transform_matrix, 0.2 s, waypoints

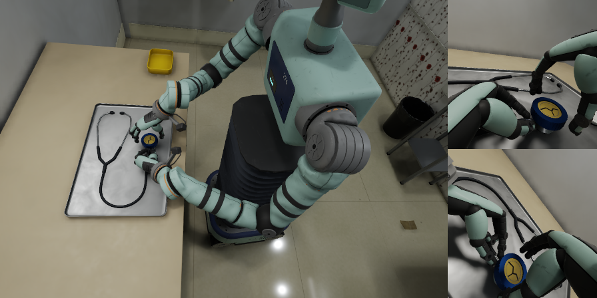R 468 -22 849, 0 -1 -100, 100 7 0, 64, tips 13 1 104, 18 78 106, 3 77 105. L 474 12 820, -9 -83 -55, -99 10 0, 0, tips 13 -30 105, 13 -48 106, 5 -37 62. Base. Camera 396 479 1561, -20 -51 -83, -98 16 13
right matrix: -0.069 0.998 0.002 0.468 0.998 0.069 -0.005 -0.022 -0.005 0.001 -1.000 0.849; gripper: 0.064; thumb: 0.013 0.001 0.104; index: 0.018 0.078 0.106; middle: 0.003 0.077 0.105
left matrix: -0.057 -0.995 -0.087 0.474 -0.544 0.104 -0.833 0.012 0.837 0.000 -0.547 0.820; gripper: 0.000; thumb: 0.013 -0.030 0.105; index: 0.013 -0.048 0.106; middle: 0.005 -0.037 0.062
base: 0.000 0.000 0.000

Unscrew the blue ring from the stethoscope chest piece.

right matrix: -0.071 0.998 0.000 0.468 0.998 0.071 -0.003 -0.022 -0.003 0.000 -1.000 0.841; thumb: 0.013 0.000 0.105; middle: 0.003 0.078 0.105
left matrix: -0.057 -0.995 -0.087 0.474 -0.543 0.104 -0.833 0.012 0.838 0.000 -0.546 0.820; thumb: 0.013 -0.036 0.105; index: 0.014 -0.044 0.106
